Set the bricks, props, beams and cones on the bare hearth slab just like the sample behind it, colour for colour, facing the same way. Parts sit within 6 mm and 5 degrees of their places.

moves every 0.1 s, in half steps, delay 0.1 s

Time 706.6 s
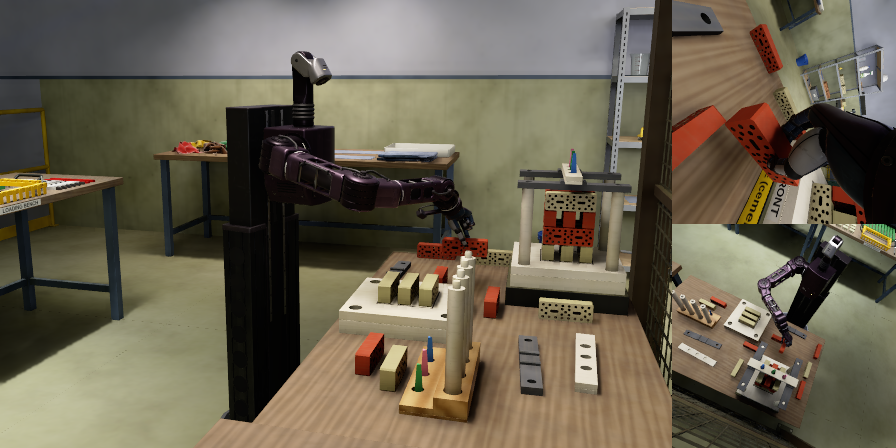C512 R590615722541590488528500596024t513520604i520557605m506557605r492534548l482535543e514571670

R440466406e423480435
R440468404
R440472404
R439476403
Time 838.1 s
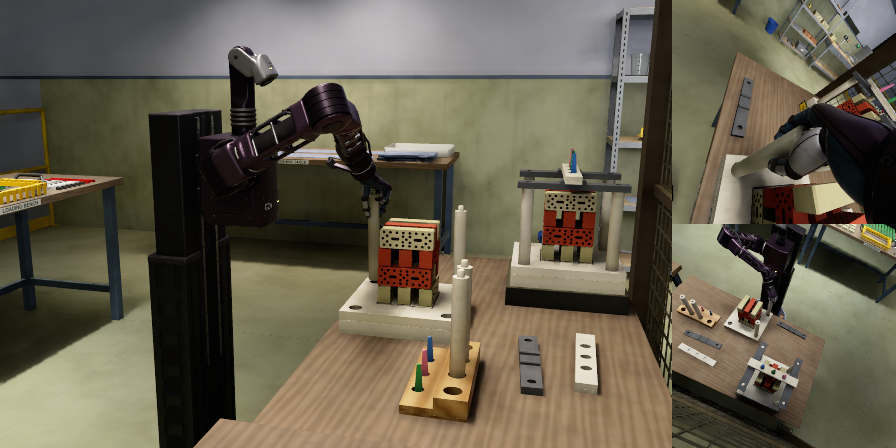C512 R524588687500600500572500570023t512520604i520555605m506556605r492536547l481535543e495517609

R501504503
R499506502
R499506502
R499506502
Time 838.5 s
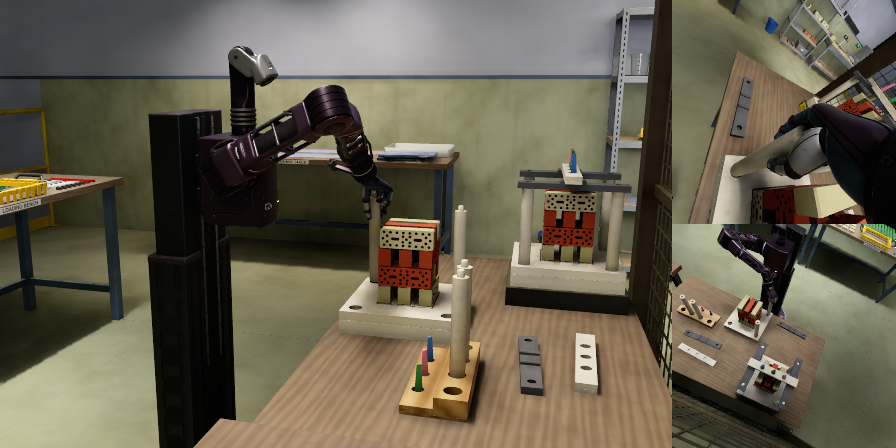C512 R524589687500600500572500570023t513520605i520555606m506556605r492536547l481535543e495518610

R499508502
R497508503
hold
hold
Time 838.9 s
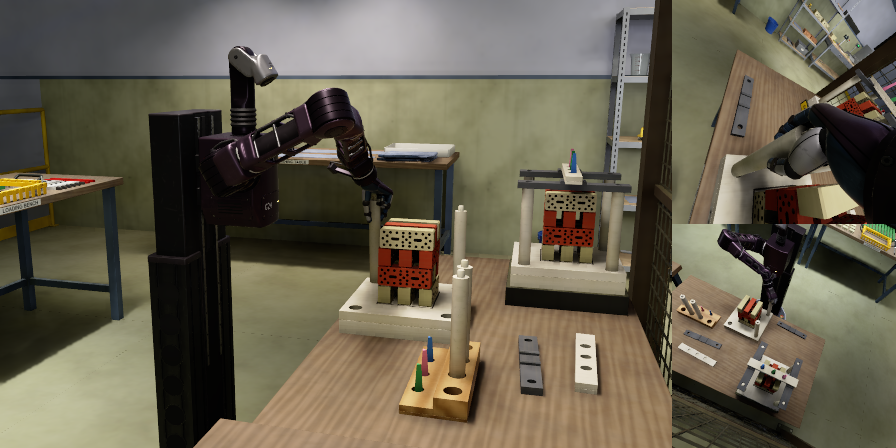C512 R524591687500600500572500570023t513520605i520555606m506556605r492536547l481535543e496520610

R499498502
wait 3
R499506502
R499514502
R497520501
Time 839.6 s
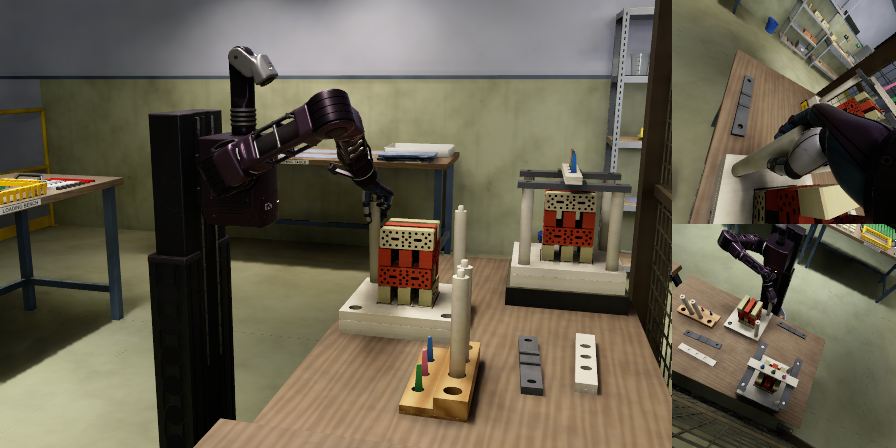C512 R524591687500600500572500570023t513520605i520555606m506556605r492536547l481535543e496520610

R497518503
R497510503
Rt501519494m499492497
R499500502
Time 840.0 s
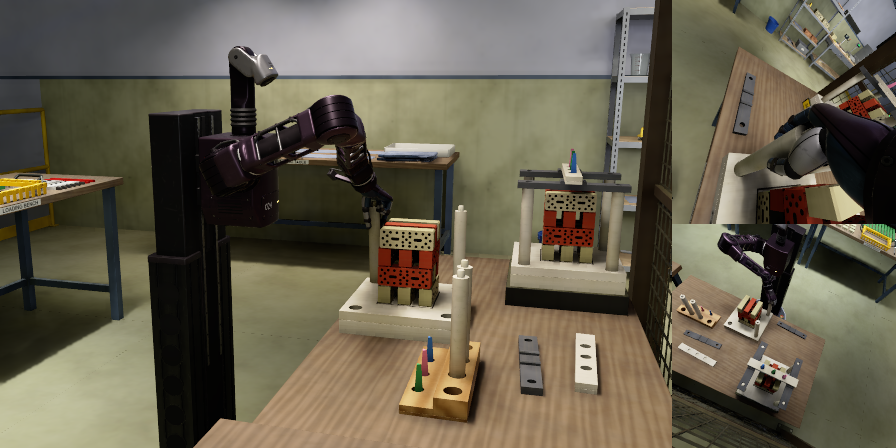C512 R524595687500600500572500570023t513520605i520555606m506556605r492536547l481535543e498523609

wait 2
Rt500510498i499495499m500496499
Rt500500501i500499500m501500500
Rt500498500i500502500m500502500
R499502502t500496500i500504500m500504500
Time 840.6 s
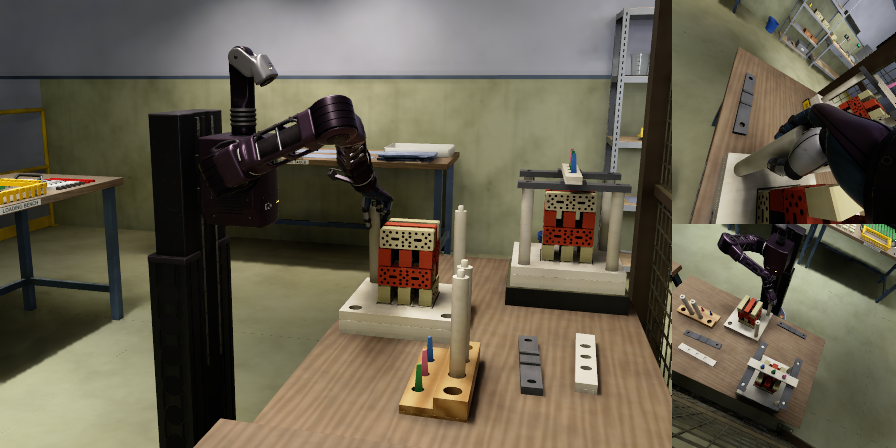C512 R524595687500600500572500570024t513520604i520555606m505556605r492536547l481535543e498523609

Rt500491499i500513499m500511499r500500501l500500501e499496502
Rt500491500i500513500m500512500r500498505l501498504
Rt500495500i499508500m500508500r500499504l500499503
Rr500498504l501499504
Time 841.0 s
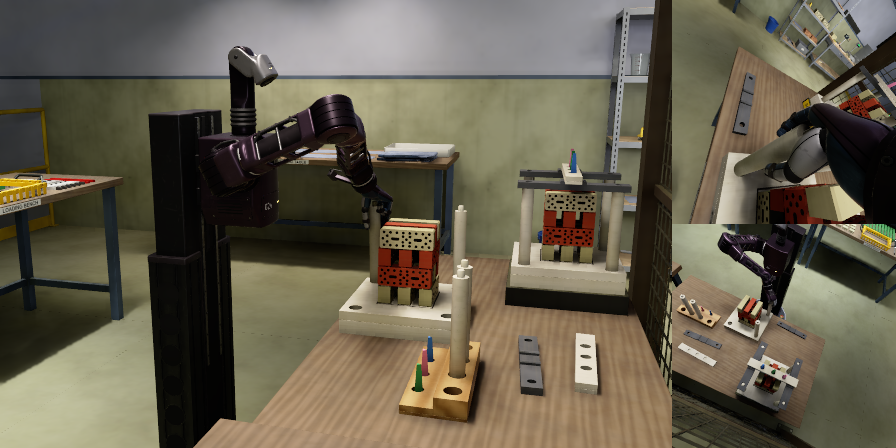C512 R524595687500600500572500570043t513511604i521566605m505566605r492535548l482534544e498523610

Rr500499504l500499503
Rr500499504
R499488502r500500503
R498468504l500500501
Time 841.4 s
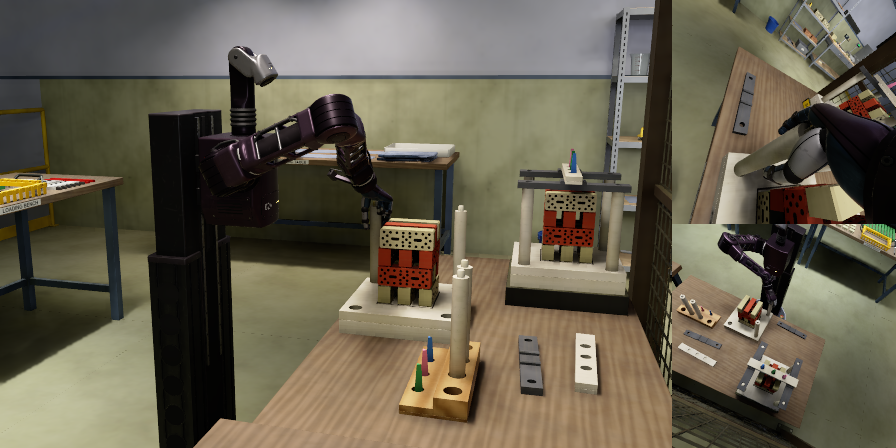C512 R524595687500600500572500570047t513510605i520569606m505569605r492533554l482533549e498523610

R498446504
R497432503
R497426501e466448499
R497424501
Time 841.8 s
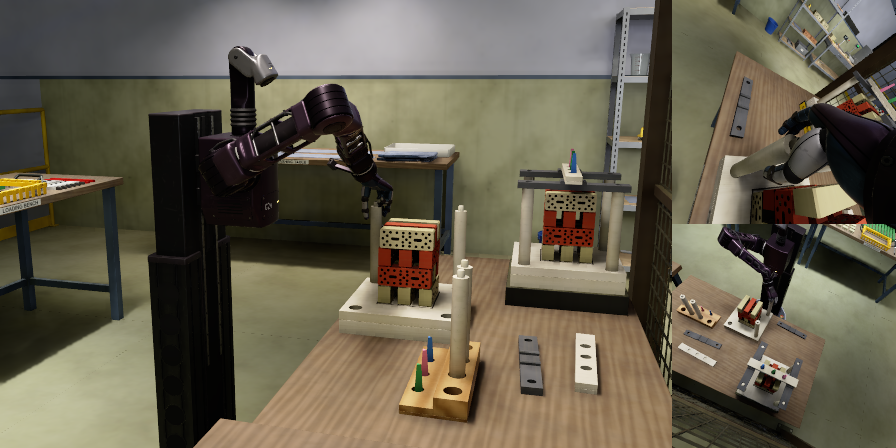C512 R524587687500600500572500570047t513510605i520569606m505569605r492534555l482533550e494517610

R502430490500502500500
R509440467500508500500
R520456437500516500500
R527480409500524500500
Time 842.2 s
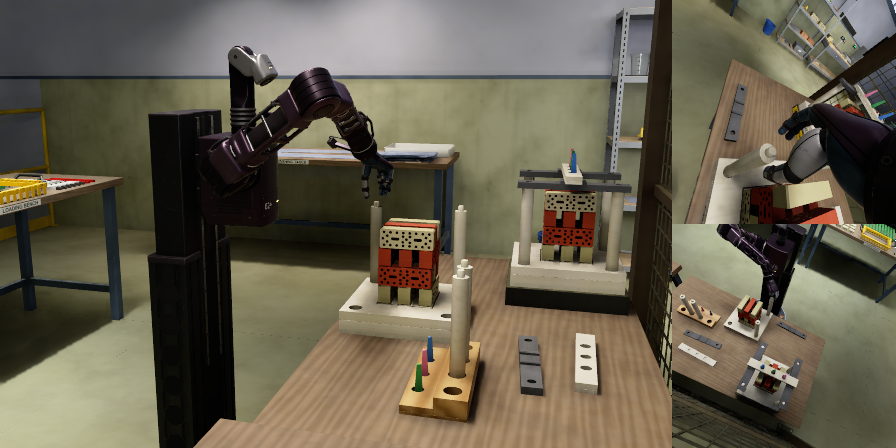C512 R525573684500600500573500568047t513510605i520569606m505569605r492534555l482533550e488509607

R532498392500528500500e455514436
R534508386500528500500e454518438
R534506388498528499500
R534506388497528501500
